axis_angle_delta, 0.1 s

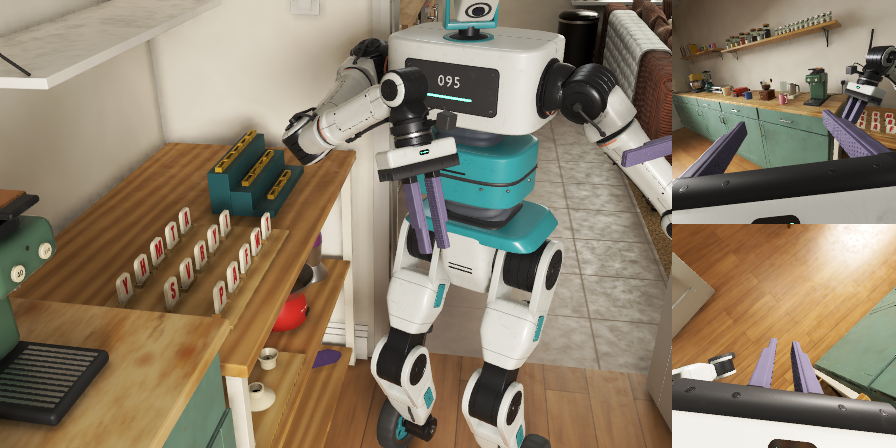R 455 139 210, 17 34 -93, 90 -44 0, 24. L 362 453 366, 85 -52 -7, -52 -85 5, 128. Base. Camera 1358 609 760, -72 -53 -45, -58 81 -3

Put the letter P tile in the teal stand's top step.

right position: 0.0 0.0 0.0; rotation: 0.11 0.97 0.24 0.1
left position: 0.1 0.0 0.0
base: 5.6 0.0 0.0
